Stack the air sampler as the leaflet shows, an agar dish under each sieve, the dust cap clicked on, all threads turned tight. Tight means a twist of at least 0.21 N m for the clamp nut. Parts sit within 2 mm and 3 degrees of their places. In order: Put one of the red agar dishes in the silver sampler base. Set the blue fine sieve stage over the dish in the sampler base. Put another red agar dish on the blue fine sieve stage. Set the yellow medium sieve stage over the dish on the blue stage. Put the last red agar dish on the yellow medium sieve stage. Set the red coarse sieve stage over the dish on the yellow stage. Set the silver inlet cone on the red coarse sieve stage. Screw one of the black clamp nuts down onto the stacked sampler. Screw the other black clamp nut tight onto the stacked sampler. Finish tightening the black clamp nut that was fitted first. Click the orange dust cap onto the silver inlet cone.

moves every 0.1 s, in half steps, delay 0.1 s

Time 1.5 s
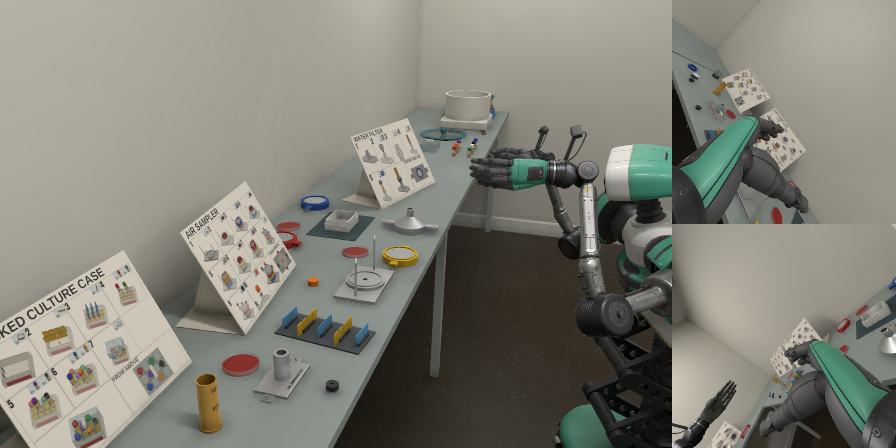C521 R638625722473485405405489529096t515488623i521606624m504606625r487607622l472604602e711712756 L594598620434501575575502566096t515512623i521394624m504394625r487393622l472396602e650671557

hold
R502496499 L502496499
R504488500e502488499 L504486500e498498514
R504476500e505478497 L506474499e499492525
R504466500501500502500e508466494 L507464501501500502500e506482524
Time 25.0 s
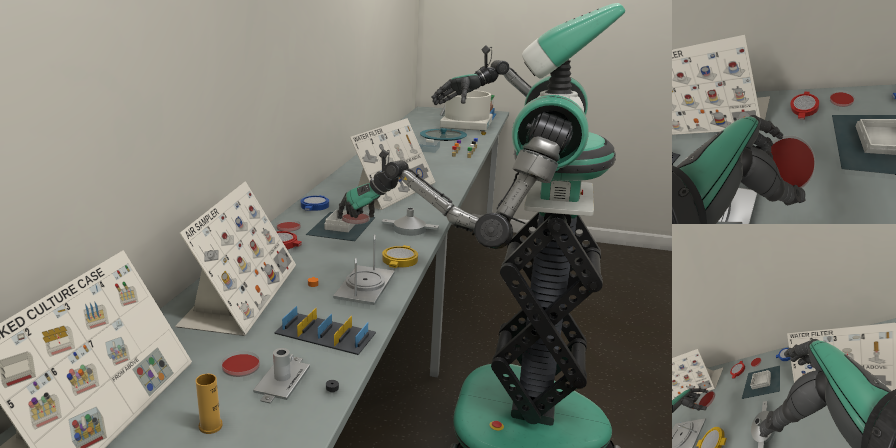C521 R601594808447558438424500565096t515488623i521606624m504606625r487607622l472604602e712620818 L515663704495591542599500512057t515502625i515404625m506455563r490458556l478458551e606653641

L506410440499490498500r500498499
L509422429499488498500
L511436418500486500500
L512460407500484500500
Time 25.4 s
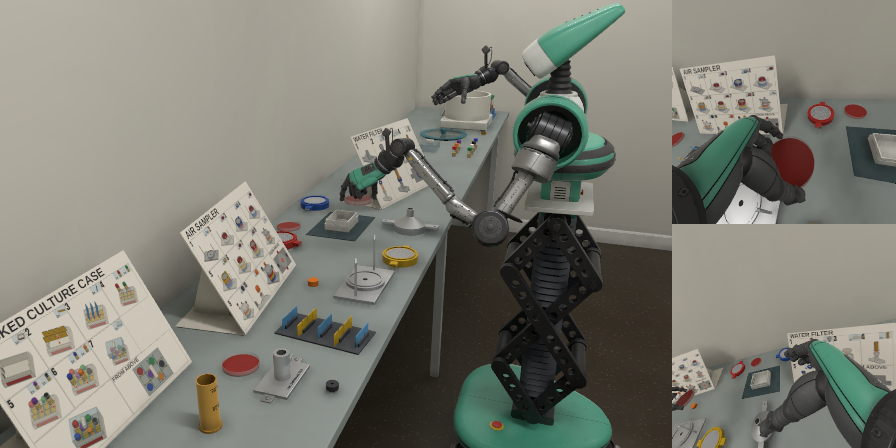C521 R601594808447558438424500565096t515488623i521606624m504606625r487607622l472604602e712620818 L516644690491591541598500520057t515502625i515404625m506455562r490457556l478458551e602649636

L513484398499484498500
L513514398499484498500
L511542405500484500500
L510566420500486500500
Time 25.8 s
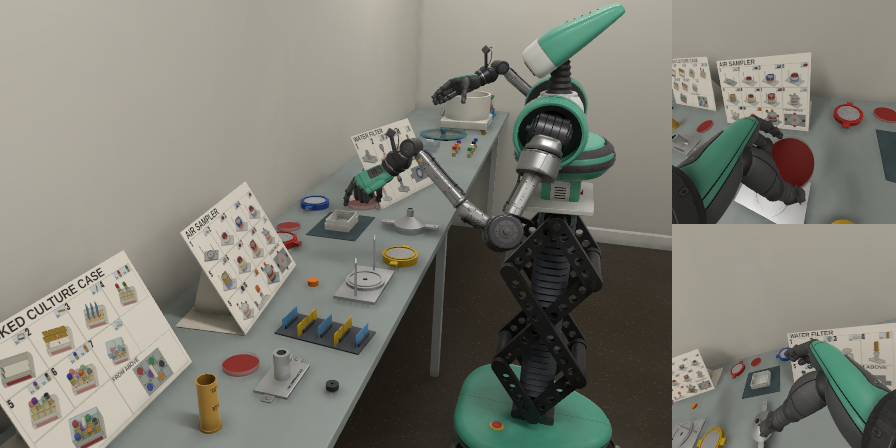C521 R601594808447558438424500565096t515488623i521606624m504606625r487607622l472604602e712620818 L518643669487591540595500532057t515502625i515404625m506455562r490457556l478458551e608649627

L508582433500488500500
L507592447500490500500
L504598458498492501500
L504602469498494501500
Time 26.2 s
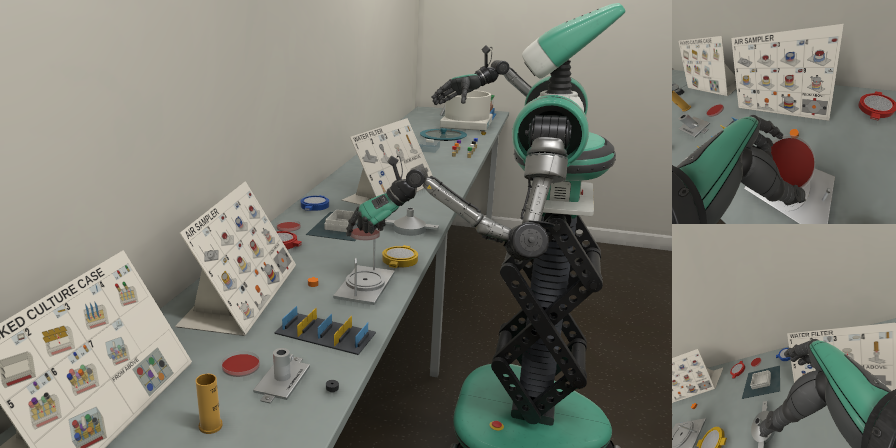C521 R601594808447558438424500565096t515488623i521606624m504606625r487607622l472604602e712620818 L520661655483590539592500539057t515502625i515404625m506455562r490457556l478458551e623653623

L503606478500496500500
L502596487500496500500
L501576496
L501552497
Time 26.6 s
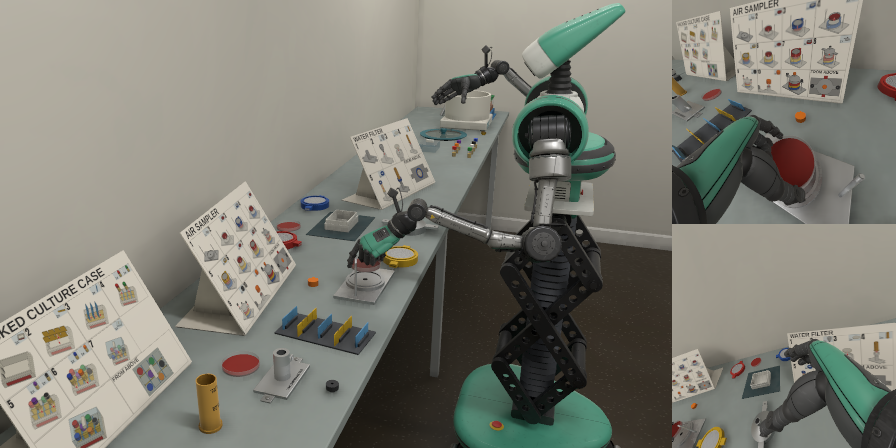C521 R601594808447558438424500565096t515488623i521606624m504606625r487607622l472604602e712620818 L520682651482591539591500542057t515502625i515404625m506455562r490457556l478458551e632656625

L500530500
L500514500
hold
L500500500
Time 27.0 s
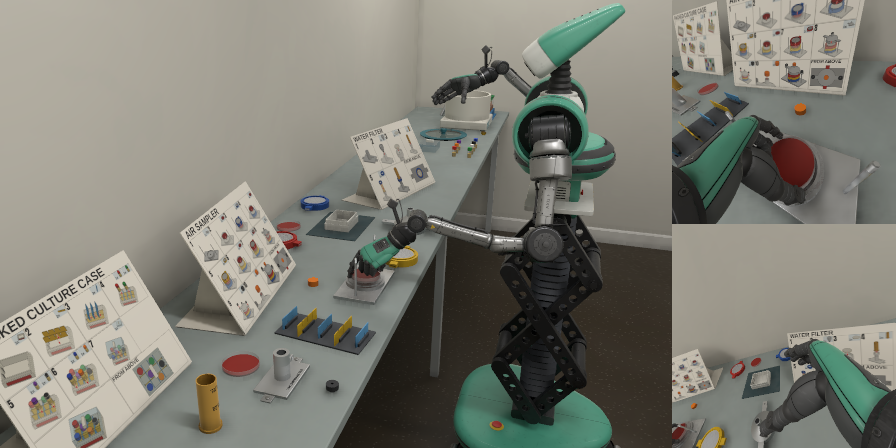C521 R601594808447558438424500565096t515488623i521606624m504606625r487607622l472604602e712620818 L520688651482591538591500542057t515502625i515404625m506455562r490457556l478458551e634657626

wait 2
L499500503
L500502506
L499508504
L501512502
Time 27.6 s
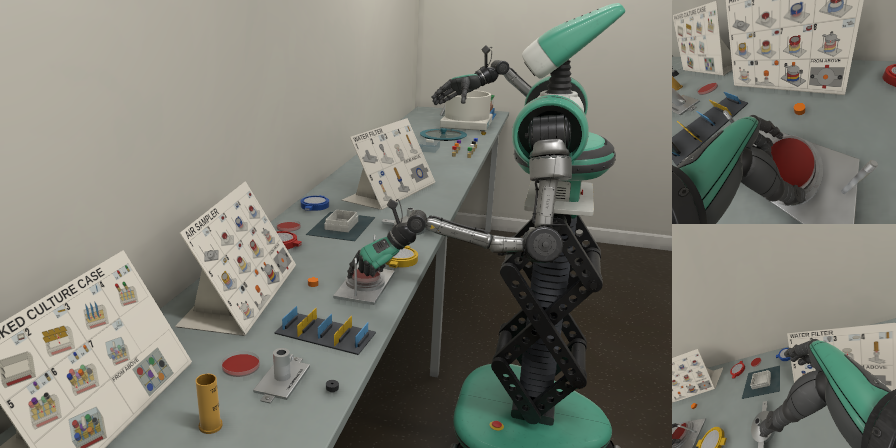C521 R601594808447558438424500565096t515488623i521606624m504606625r487607622l472604602e712620818 L520689652482591538591500542057t515502625i515404625m506455562r490457556l478458551e634657627

L500514500e501498496
L500514500
hold
hold
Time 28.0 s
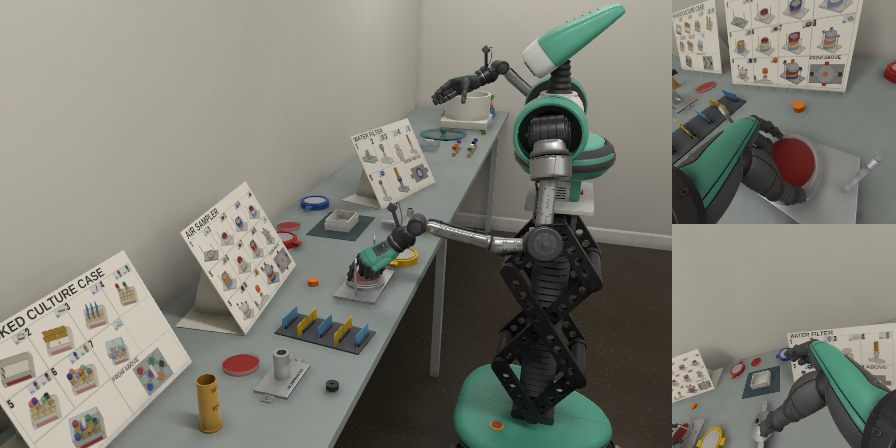C521 R601594808447558438424500565096t515488623i521606624m504606625r487607622l472604602e712620818 L520691652482591538591501542058t516502625i515405625m506455562r490457556l478458551e634657626

hold
L500500500
L500496500
L502496499t498489501
hold
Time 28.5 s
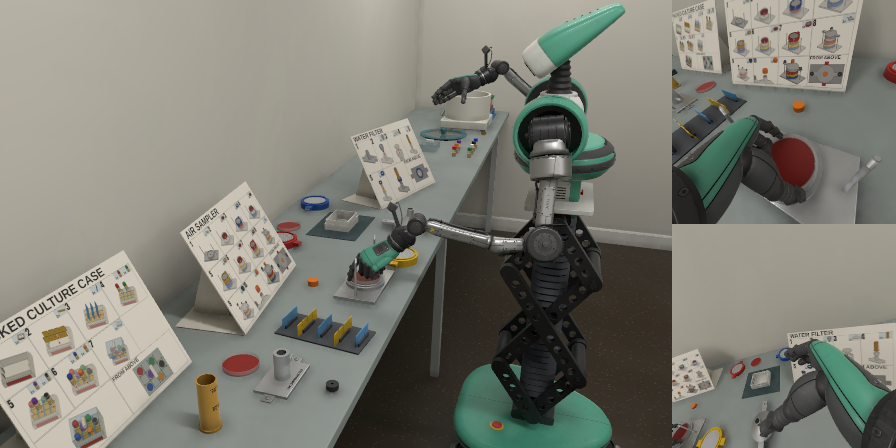C521 R601594808447558438424500565096t515488623i521606624m504606625r487607622l472604602e712620818 L520691652482591538591500542057t515502625i515405625m506455562r490457556l478458551e634657626

L502500499
L500502500t501492501i500508501
Lt501497500i500503500
L499502498t500501500i500499500
